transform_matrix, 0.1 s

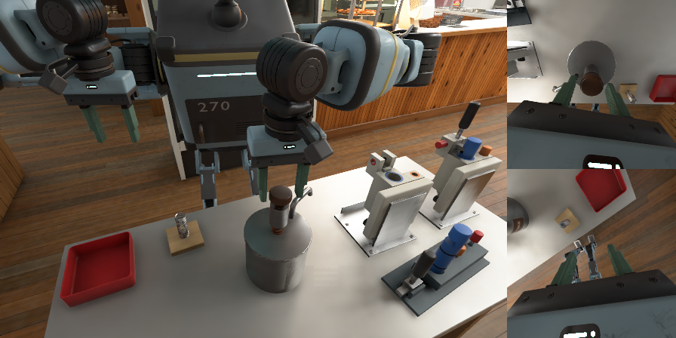R 362 -248 277, 0 1 -100, -16 -99 -1, 58. L 526 51 230, 1 0 -100, 0 -100 0, 54. Base. Camera 861 -51 538, -79 13 -60, 16 99 0
right matrix: 0.988 -0.155 0.003 0.362 -0.155 -0.988 0.008 -0.248 0.001 -0.009 -1.000 0.277; gripper: 0.058
left matrix: 1.000 0.001 0.006 0.526 0.001 -1.000 0.002 0.051 0.006 -0.002 -1.000 0.230; gripper: 0.054
base: 0.000 0.000 0.000

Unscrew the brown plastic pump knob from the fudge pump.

left matrix: 1.000 0.001 0.006 0.526 0.001 -1.000 0.002 0.051 0.006 -0.002 -1.000 0.218
